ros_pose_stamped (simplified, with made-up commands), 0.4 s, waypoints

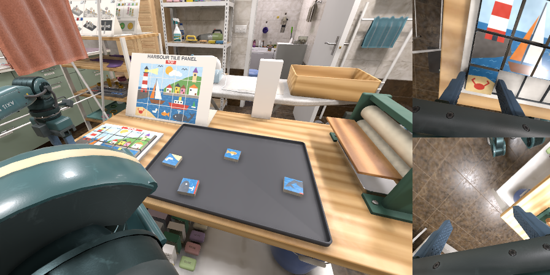R 380 -338 1098, 0 0 -100, 0 100 0, 110. L 43 728 831, -1 0 -100, 52 -85 0, 56. Base. Head 49 34. Camera 88 66 1192, 55 62 -56, 75 -66 0
right_pose: {position: {x: 0.3797, y: -0.3376, z: 1.0978}, orientation: {x: 0.001, y: 1.000, z: 0.000, w: 0.000}}
right_gripper: {position: 0.1100}
left_pose: {position: {x: 0.0429, y: 0.7284, z: 0.8308}, orientation: {x: -0.963, y: -0.270, z: 0.003, w: 0.000}}
left_gripper: {position: 0.0559}
base: {forward: 0.0000, left: 0.0000, turn_left: 0.000}
head: {pan: 0.848, tilt: 0.592}

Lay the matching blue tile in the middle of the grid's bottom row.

left_pose: {position: {x: 0.0429, y: 0.7284, z: 0.8368}, orientation: {x: -0.963, y: -0.270, z: -0.004, w: -0.001}}
left_gripper: {position: 0.0541}
base: {forward: -0.0004, left: 0.0001, turn_left: 0.000}
head: {pan: 0.836, tilt: 0.592}
